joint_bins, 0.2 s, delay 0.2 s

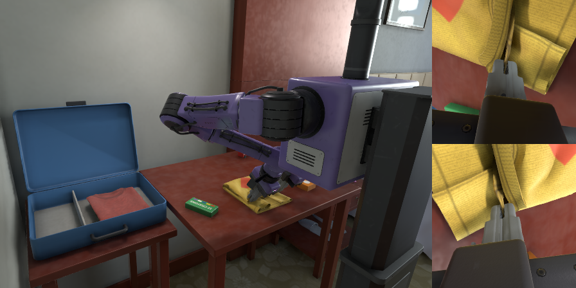R joints 81 18 57 135 -111 -110 74, 291 -42 98, 50 0 -87, 87 1 50, 3. L joints 86 27 49 143 -119 -105 73, 287 94 99, 50 0 -87, -87 0 -50, 3. Torso joints 759. Base. Camera -354 710 587, 78 -54 -32, -56 -83 4

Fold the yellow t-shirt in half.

129 131 131 129 131 134 122 77 130 132 129 129 129 137 121 77 128 128 128 128
